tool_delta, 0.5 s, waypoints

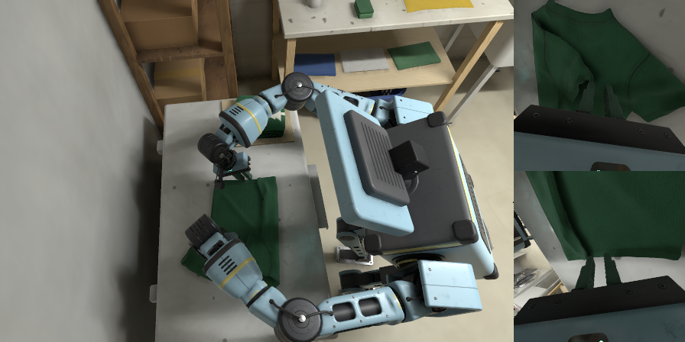R -65 1053 545, 41 91 1, -91 41 -1, 18. L -108 1053 287, 24 97 1, -97 24 -1, 18. Base. Camera 1940, -2 88 48, 100 3 0

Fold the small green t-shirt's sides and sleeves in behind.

R499509477483500500500 L499511478486500500500 B500500500
